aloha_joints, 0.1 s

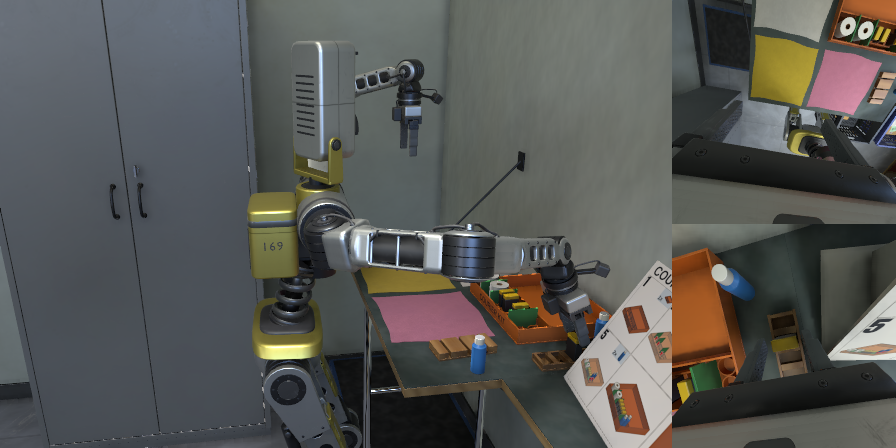R joints 103 46 -113 89 -96 59 -138, 573 -257 72, 38 2 -93, 5 -100 0, 49. L joints -6 135 42 101 -37 104 -141, 311 258 388, 0 0 -100, 0 -100 0, 110. Torso joints 438. Base. Camera -30 -1273 674, 8 95 -31, 100 -9 -1
[-0.108, 2.364, 0.741, 1.767, -0.651, 1.819, -2.463, 1.00, 1.790, 0.806, -1.978, 1.545, -1.672, 1.029, -2.405, 0.44, 0.438, 0.000, 0.000, 0.000]

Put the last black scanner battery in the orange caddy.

[-0.108, 2.364, 0.741, 1.767, -0.651, 1.819, -2.463, 1.00, 1.761, 0.804, -1.986, 1.544, -1.698, 1.000, -2.385, 0.44, 0.438, 0.000, 0.000, 0.000]
